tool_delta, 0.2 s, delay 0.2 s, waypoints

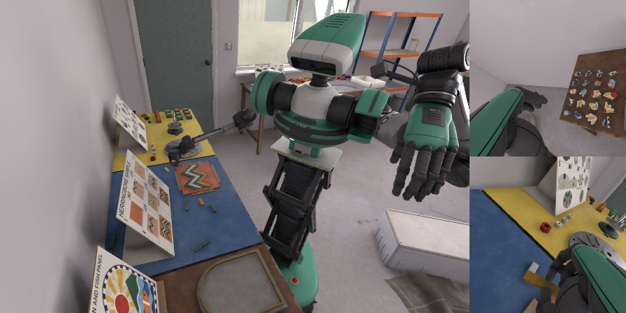R -330 793 1111, -17 98 -7, -64 -6 77, 4, tips 18 33 107, 19 58 108, 7 45 63, -10 43 56, -22 42 51. L 332 273 374, 0 100 0, 42 0 91, 96, tips 15 12 123, 21 -106 124, 4 -106 125, -13 -107 122, -28 -104 102. Base. Camera 837, 2 55 84, 100 -3 0

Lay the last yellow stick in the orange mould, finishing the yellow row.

R412452481501499462497t500505497i501494497m500500501r500499500l500500500 L500499499500499500500 B500500500
